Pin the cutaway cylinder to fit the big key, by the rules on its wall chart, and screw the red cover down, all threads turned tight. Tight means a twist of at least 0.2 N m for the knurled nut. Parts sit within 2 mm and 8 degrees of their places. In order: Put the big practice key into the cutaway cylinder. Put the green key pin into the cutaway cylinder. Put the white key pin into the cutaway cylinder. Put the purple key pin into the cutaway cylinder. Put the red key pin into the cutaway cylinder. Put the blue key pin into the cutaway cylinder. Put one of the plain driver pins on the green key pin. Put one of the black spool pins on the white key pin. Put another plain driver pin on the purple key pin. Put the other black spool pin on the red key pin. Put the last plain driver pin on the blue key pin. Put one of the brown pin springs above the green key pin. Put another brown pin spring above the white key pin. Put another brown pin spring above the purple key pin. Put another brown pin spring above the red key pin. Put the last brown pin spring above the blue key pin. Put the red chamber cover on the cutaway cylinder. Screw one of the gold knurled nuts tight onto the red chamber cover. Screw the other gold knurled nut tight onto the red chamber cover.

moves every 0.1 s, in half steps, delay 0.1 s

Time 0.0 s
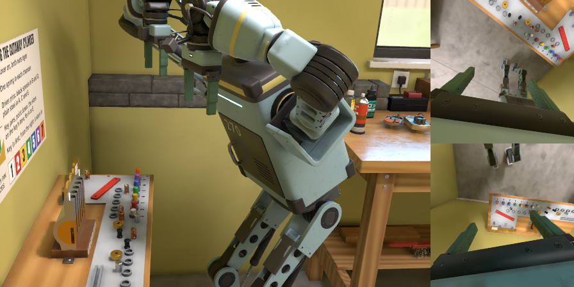C520 R465567578501600500546500411110e441538647 L499572509501600500455500589110e558543465

hold
B500501499
B501504498
B502508496
B504511493
B505515491
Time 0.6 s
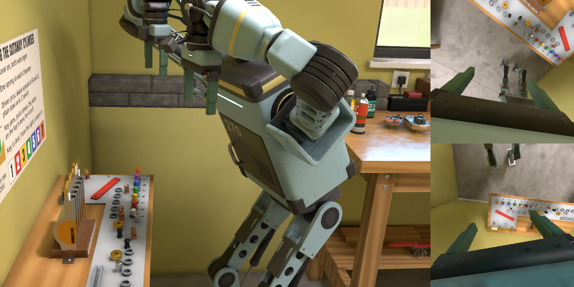C520 R465567577501600500545500411110e443538645 L499572507501600500455500589110e557543462

B506518489
B506522487
B507525485
B509528483
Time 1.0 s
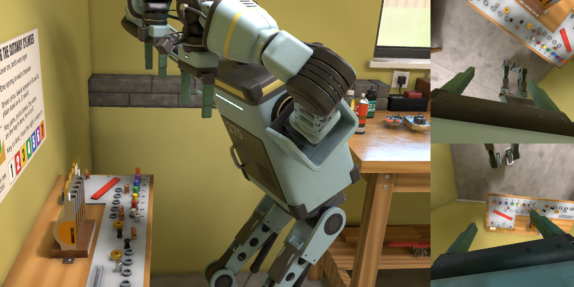C520 R466567571501600500542500409110e446538640 L497572500501600500459500591110e553543453

B510530482
B510532481
B510534480
B511535478
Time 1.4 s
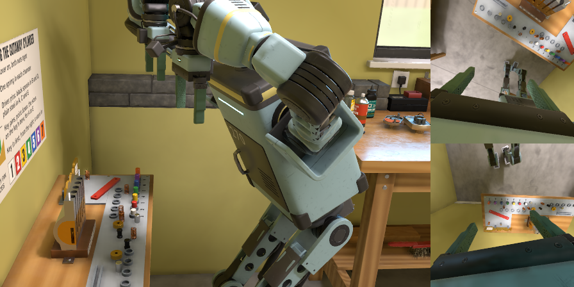C520 R467567562501600500537500407110e451538631 L494572490501600500464500593110e547543439

B512536477
B512538477
B512539477
B512538477
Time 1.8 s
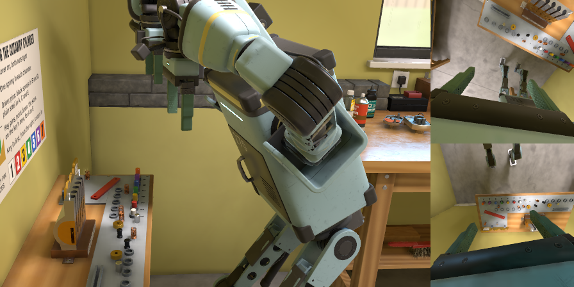C520 R467567552501600500530500405110e456538622 L489572477501600500470500595110e538543423

B512538477
B512537477
B512536478
B511535479
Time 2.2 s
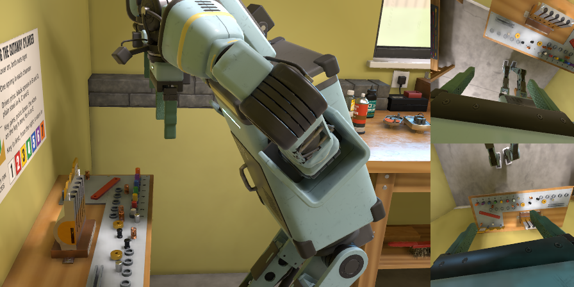C520 R466567540501600500523500403110e460538611 L483572465501600500477500597110e528543407

B510533480
B510532481
B509529483
B508526484
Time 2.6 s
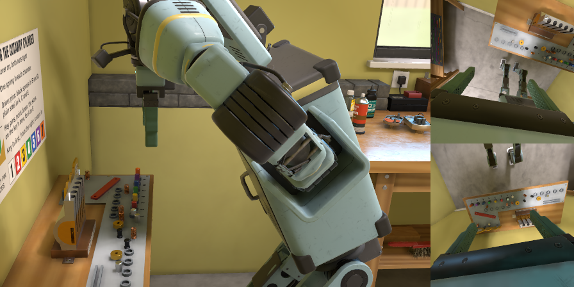C520 R465567531501600500518500402110e463538602 L477572454501600500483500599110e519543395

B507523486
B506521487
B505517490
B504513492
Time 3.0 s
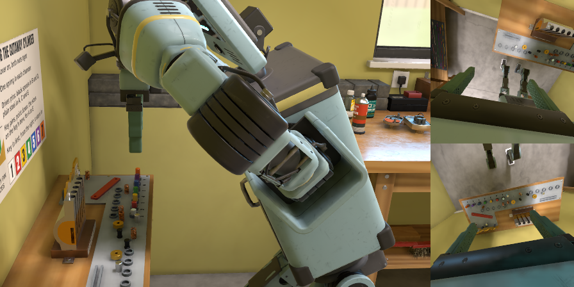C520 R464567524501600500513500401110e465538597 L473572448501600500487500599110e513543387

B503510494
B502506496
hold
hold
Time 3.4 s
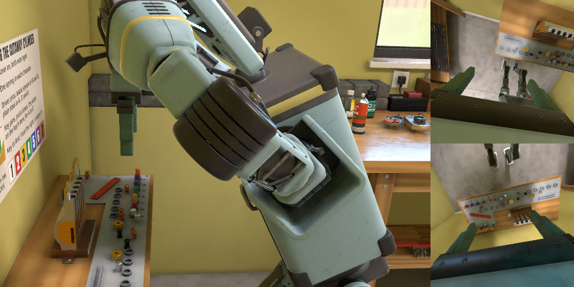C520 R463567522501600500512500401110e465538595 L471572445501600500489500599110e511543384

hold
R493518521500506497460 L507520479
R485538540501514493460 L513540456
R480554556503528487460 L516556440
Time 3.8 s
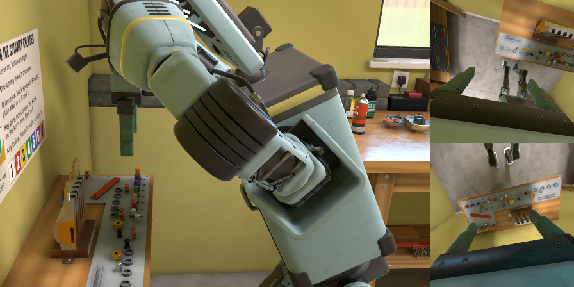C520 R463570525502600500509500400110e465541599 L472575442501600500488500599110e514547381

R480562562503538481500 L518562434
R480568564500548474500e506548568 L519558440499500502500
R480568562499554473460e514550571 L515546453
R480568562496558471460e520554573 L509524474
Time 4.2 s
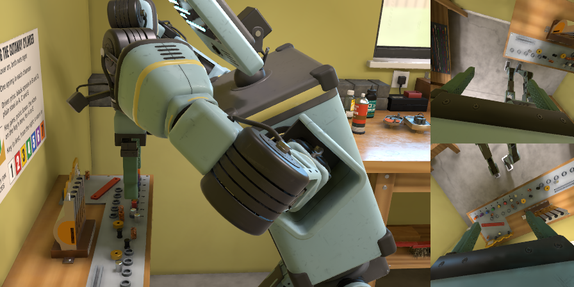C520 R458583538518598498478502402080e466551614 L476587429500600500489500599110e523559372

R480570559493562468460 L502508491
R478570557489564470466
R475570555485564472500
R475568552480564473500
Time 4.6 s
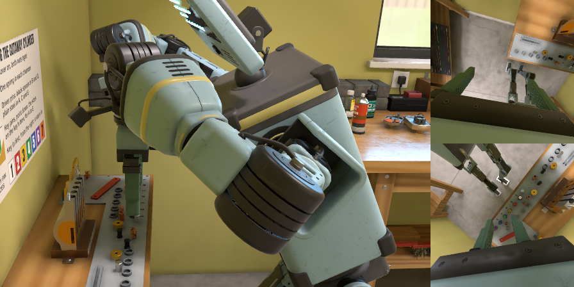C520 R454599551535591479437506423024e473565630 L477589427500600500489500599110e524560372

R474566554478562477500
R472566552477560481500
R469568553477556484500e572542554
R467568553479548488500
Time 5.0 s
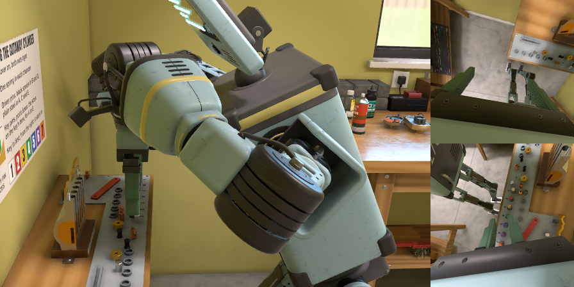C520 R448613562533579449410510458024e488578645 L477589427500600500489500599110e524559372

R467566553482542490500
R470560545487530494500
R475546536491516498500
R485526518497506500500
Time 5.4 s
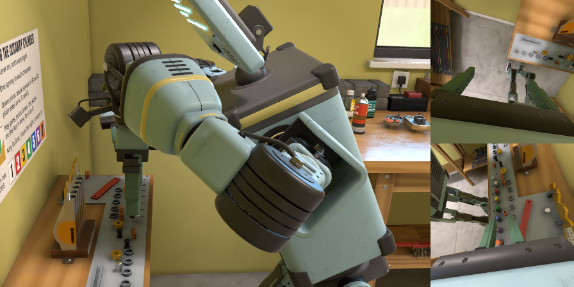C520 R442627573521570432402512482024e496583649 L477589427500600500489500599110e524559372

hold
R500500500
hold
R496498502
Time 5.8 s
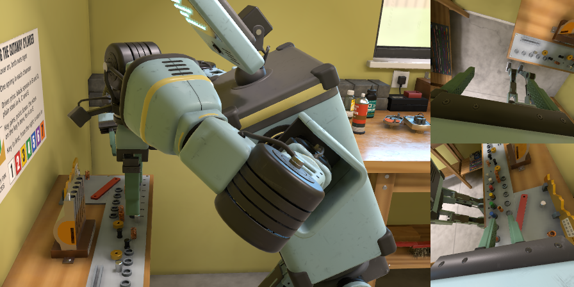C520 R440629574520570431402512484024e497583649 L477589427500600500489500599110e524559372

R473498504496502502500
R446500505490504502500
R421504507479508503500
R407506509469512506500
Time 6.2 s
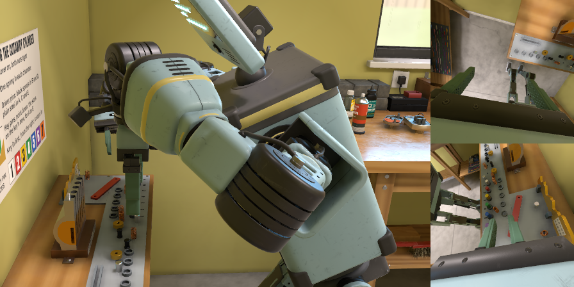C520 R432629575518566427402510485024e491584647 L477589427500600500489500599110e524559372

R401508509465516508500e455518473
R401510509467516509500
R418514508474512510500
R441518503484508507500
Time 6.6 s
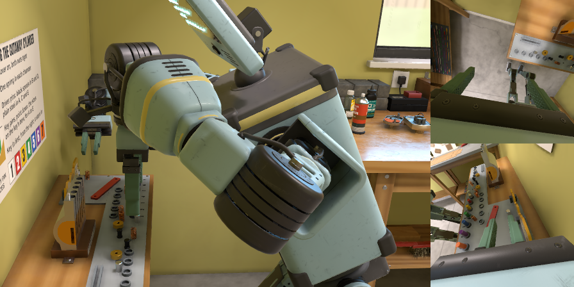C520 R412631578506547412400502494024e481590640 L477589427500600500489500599110e524560372

R469514500
R490504500
hold
hold
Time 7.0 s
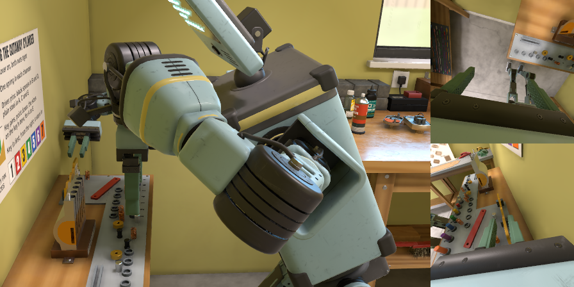C520 R406633578503543410400500496024e478592637 L477589427500600500489500599110e524560372

R498532499500496500500
R497560500498490499500
R498562499498490499500
R498544499500494500500
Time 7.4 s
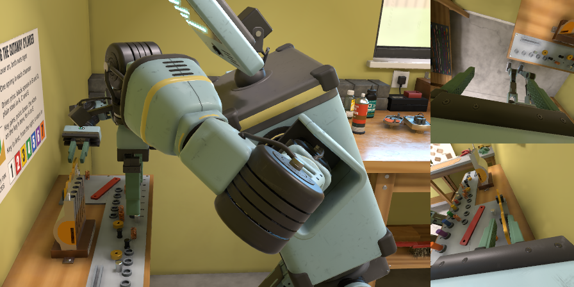C520 R406642578508542410400501492024e474596633 L477589427500600500489500599110e524560372

R501522498
hold
R500500500
hold
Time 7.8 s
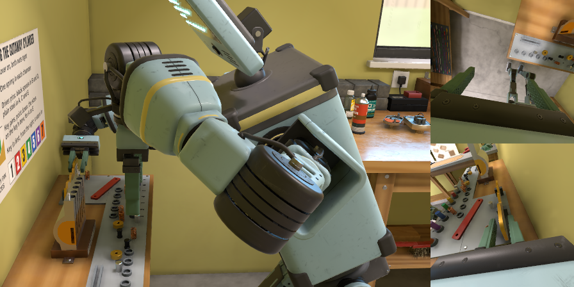C520 R406646578509542410400500490024e474598632 L477589427500600500489500599110e524560372

R500500500500500500476
R500500500
hold
hold
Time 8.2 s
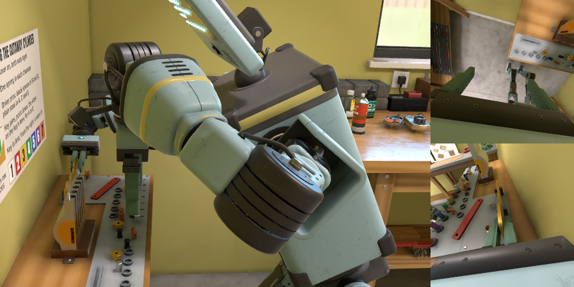C520 R406646578509542410401500490006e474598632 L477589427500600500489500599110e524560372

R500500500
hold
R500496500
R501480498
R505462494500500500500
R527458470e522474526
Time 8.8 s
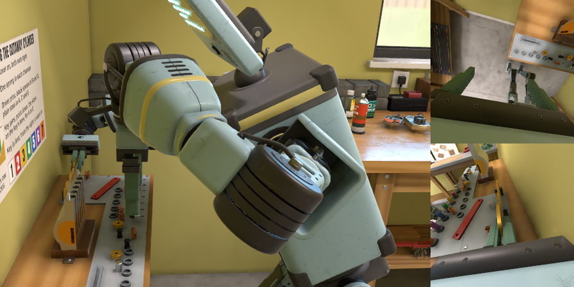C520 R406643577509543410401500490006e474596633 L476589427500600500489500599110e524560372

R551466441e532476534
R565482424498498499500e534486531
R568496421e528494523
R558512433498498499500e515498513
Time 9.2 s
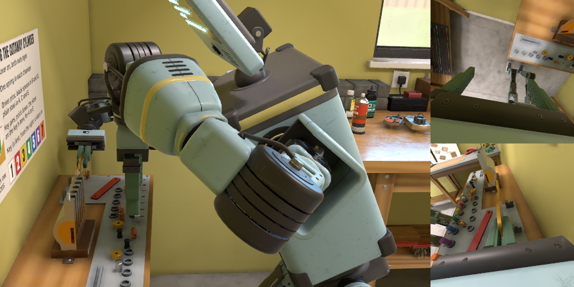C520 R417637564510543410401501489006e481592640 L477589427500600500489500599110e524559372

R542522452e506506505
R522516474
R508506491500498500500
hold
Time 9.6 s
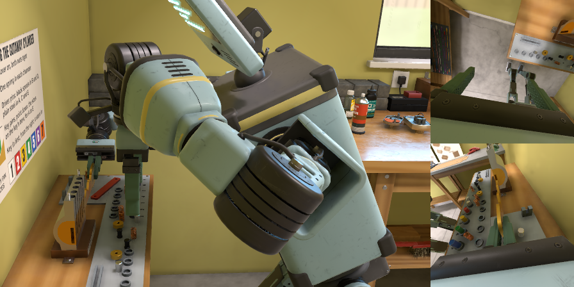C520 R424641556511543410401501488006e482593640 L477589427500600500489500599110e524560372

hold
R502500491497502500500
R503500481
R504500480
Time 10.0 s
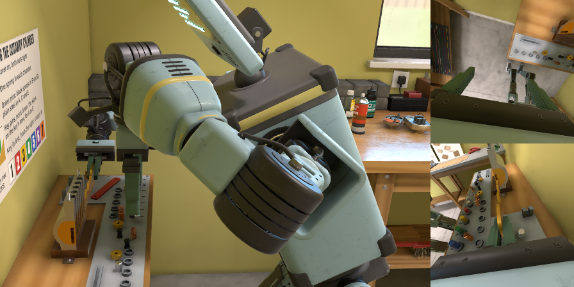C520 R424641554511542410401501489006e482593640 L477589427500600500489500599110e524560372

R504500480
R503500481
R501498483
hold
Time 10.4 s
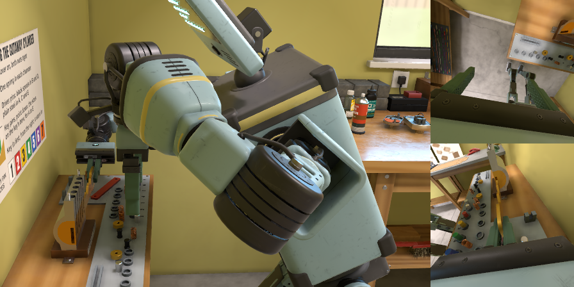C520 R425641550511542410401501488006e481594639 L477589427500600500489500599110e524560372

hold
R500500500
hold
R501500496
R504500477
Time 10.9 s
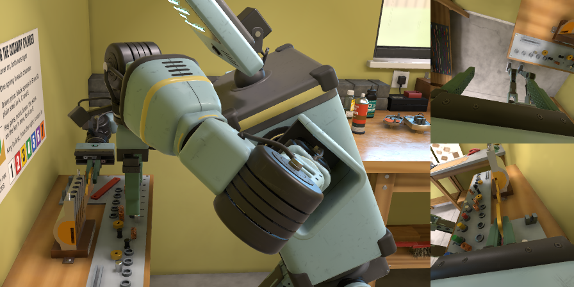C520 R425641549511542410401501488006e480594639 L477589427500600500489500599110e524560372

R506500455
R506498440
R508498431
R509500427
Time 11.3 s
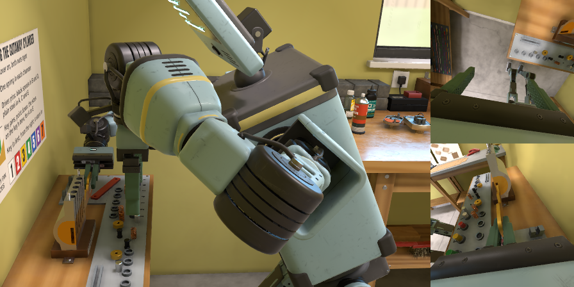C520 R426641537511542410401501488006e476595635 L477589427500600500489500599110e524560372

R509500430e470498470
R508500434e472496471
R506500443e475498474
R506500455
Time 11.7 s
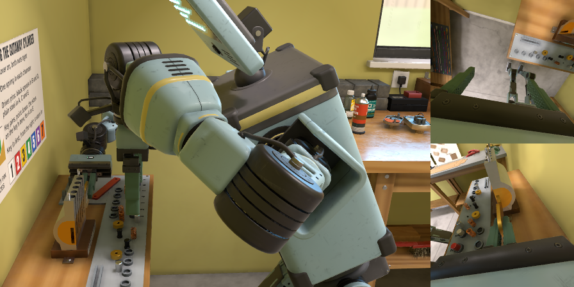C520 R428641522511542410401501489006e470595628 L477589427500600500489501599110e524560372

R504500470
R502500478
R501500486
R502500491
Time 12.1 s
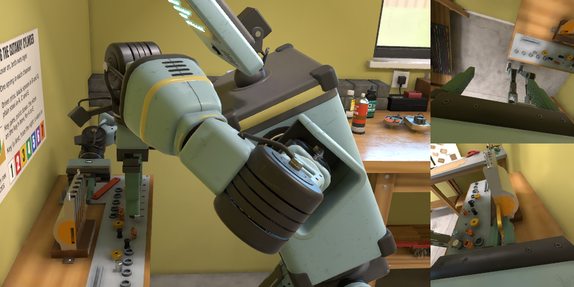C520 R429641517511542410401501489006e467595626 L477589427500600500489500599110e524560372

hold
hold
hold
R500500497500500500520
hold
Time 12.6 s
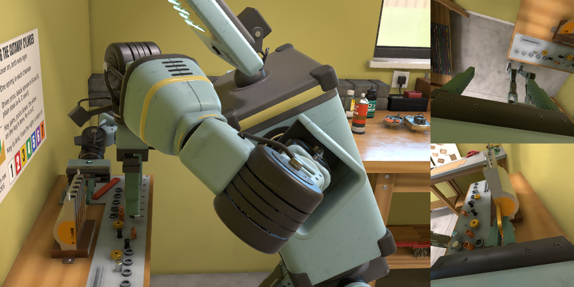C520 R429641517511542410401501489016e467595625 L477589427500600500489500599110e524560372

hold
hold
R499486507
R499462514
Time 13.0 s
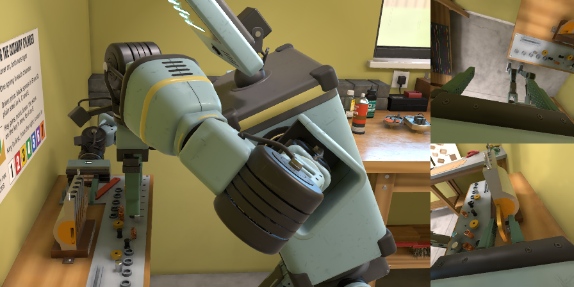C520 R429640517511542410401501489026e467594626 L477589427500600500489500599110e524560372

R499436523507498501500
R504422527519496503500
R516422534535494505500
R537438546549492507500e516386508
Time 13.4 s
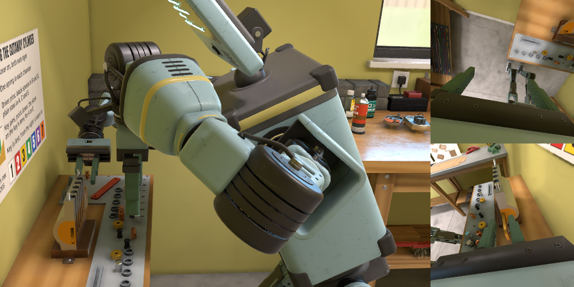C520 R430625523512554417401500486026e469580629 L477589427500600500489500599110e524560372

R554464560559492510500
R565492575566490511500
R570520581571490512500
R569536583572488513500e515452497
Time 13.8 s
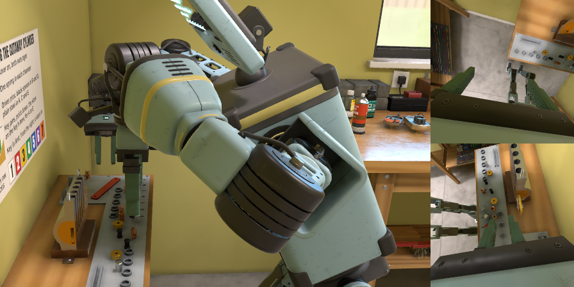C520 R443621538510587451402500479026e475560631 L477589427500600500489500599110e524559372

R560552575567488514500e497480487
R549566566561490514500e483496480
R536572551547492513500
R523570529530494507500
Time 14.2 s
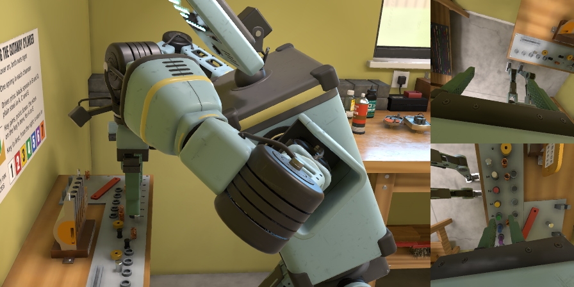C520 R454634552502600493404500472026e473558628 L477589427500600500489500599110e524560372

R510548513516498503500
R505522504
hold
hold
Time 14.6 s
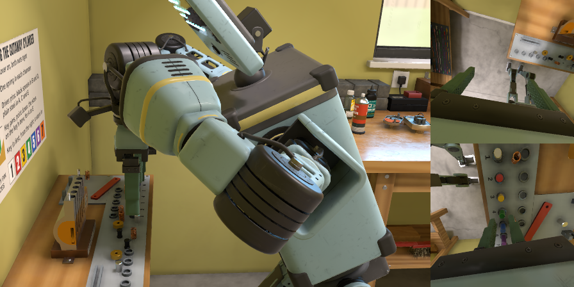C520 R455640554501600499404501472026e471559625 L477589427500600500489500599110e524560372

R500500500
R498512499502498501500
R498528499
R500536497503500500500
R500530500
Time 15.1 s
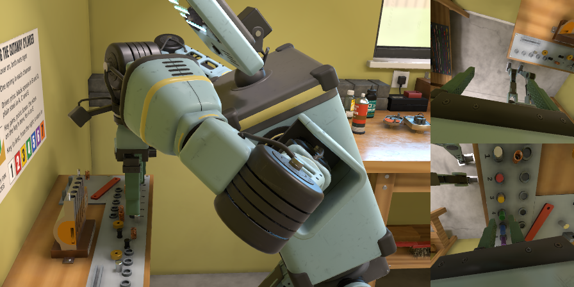C520 R455644554500600501404500471026e468561623 L477589427500600500489500599110e524560372

R500520500
R500510500
hold
hold
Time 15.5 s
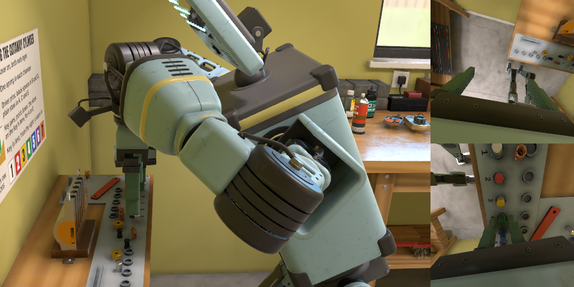C520 R455648554500600501404501471026e468563623 L477589427500600500489500599110e524560372

hold
R500500500500500500474
hold
hold
hold
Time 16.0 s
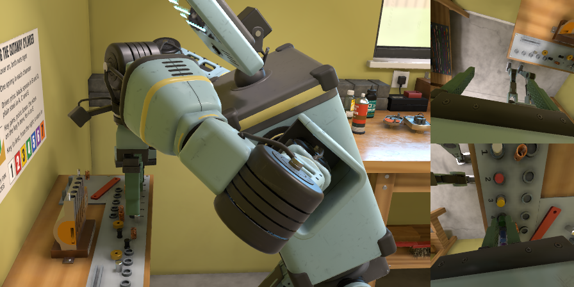C520 R455648554500600501404501471013e468563623 L477589427500600500489500599110e524560372

R500486500e504488501
R500462500e512474505
R498436496
R496412489
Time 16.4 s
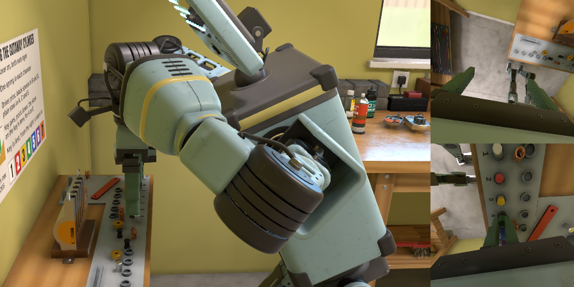C520 R455643553500600501404501471012e470558624 L477589427500600500489500599110e524560372

R488400477
R479400462e501450470
R474406450e493448455
R469410440e488452446
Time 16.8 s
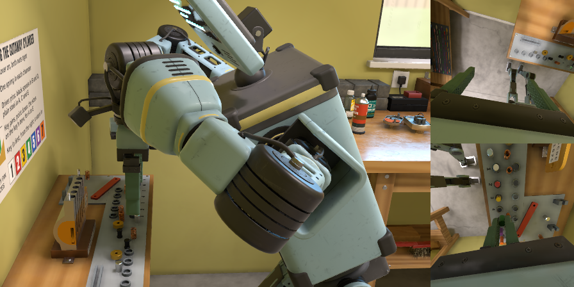C520 R452622547500600501404501471012e471548618 L477589427500600499489501599110e524559372

R467418434e484460440
R464424431e484464432
R460430426e483468426
R460436420e481474419
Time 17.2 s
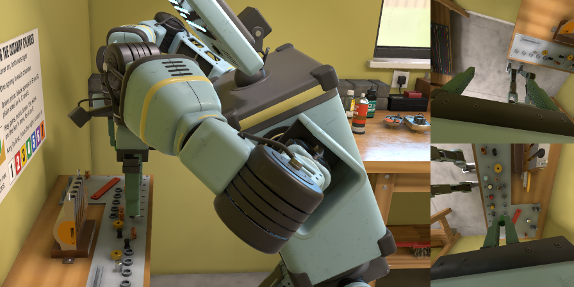C520 R444604533501600501404501471012e467540603 L477589427500600499489501599110e524560372

R456452415499500502500e480482411
R452472411e477494403
R455508416e473512410
R462550433e474526431
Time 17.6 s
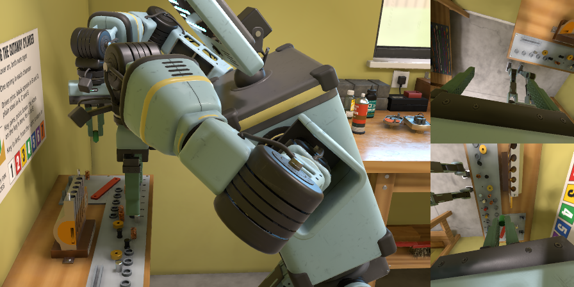C520 R434595514501600501404501471012e462539583 L477589427500600499489501599110e524559372

R475576456
R487578479
R494560495
R500528500
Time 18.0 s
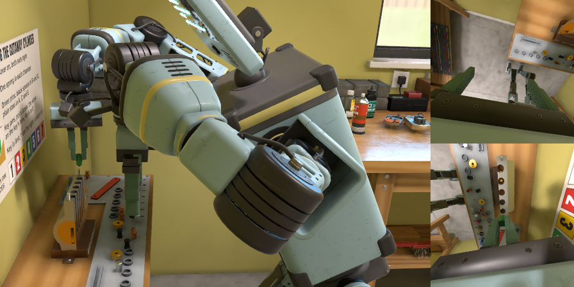C520 R430610506501600501404501471012e457546577 L477589427500600500489500599110e524560372

hold
R500500500
hold
hold
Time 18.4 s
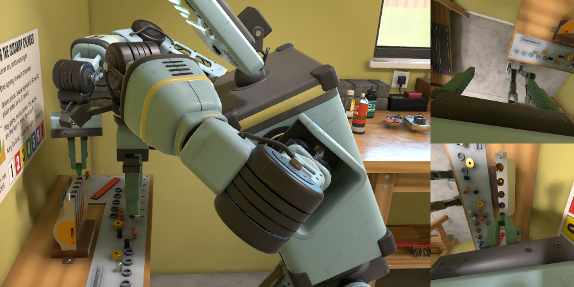C520 R430612506500600501404500471012e457546577 L477589427500600500489500599110e524560372

R499508502
R499518502501502498500
R499528502
R498530499
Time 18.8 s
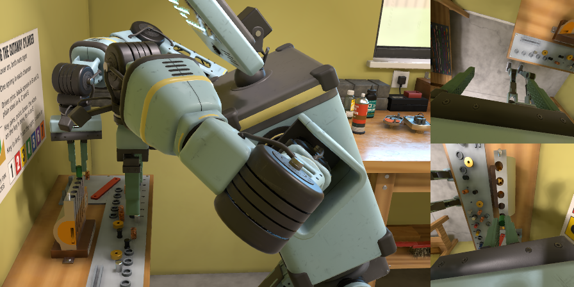C520 R430615506501600501404501472012e456548576 L477589427500600500489500599110e524560372

R500520500
R499508502
hold
hold
R500500500500500500514
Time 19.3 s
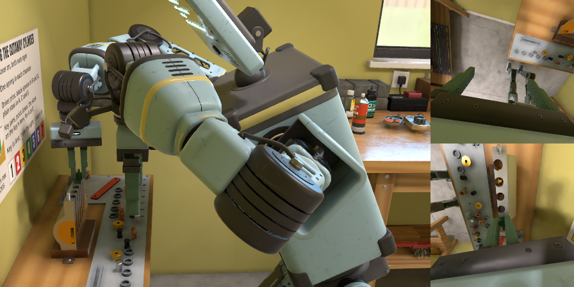C520 R430618506501600501404501472012e456549576 L477589427500600500489500599110e524560372

hold
R500500500
hold
R502482501500498500500
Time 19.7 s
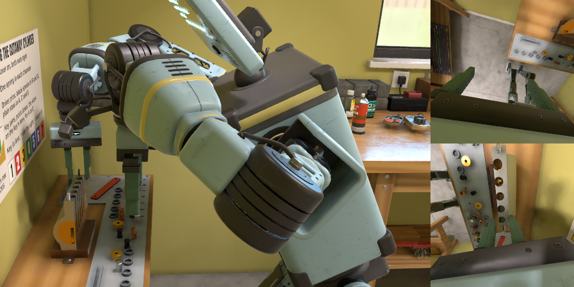C520 R430618506501600501404501472026e456549576 L477589427500600500489500599110e524560372

R505452504500496500500e512476505
R518444512500494500500e517466514
R538462523500490500500
R554500535500486500500
